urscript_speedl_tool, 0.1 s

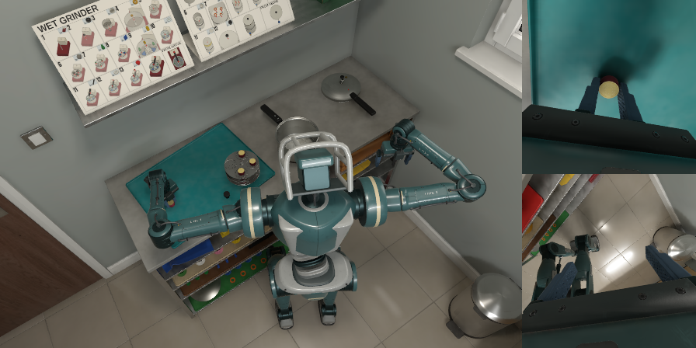R 447 1304 921, 0 100 0, 100 0 7, 110. L -517 1475 868, 0 100 0, 69 0 72, 29. Base. Camera 1498, -6 82 56, 100 7 0

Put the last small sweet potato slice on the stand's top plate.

speedl(in_tool([0.000, 0.000, 0.000, 0.00, 0.00, 0.00]), a=5) # right
rq_move(0) # right
speedl(in_tool([-0.013, 0.039, -0.089, 0.00, 0.00, 0.00]), a=5) # left
rq_move(192) # left
set_base([0.000, 0.000, 0.00])
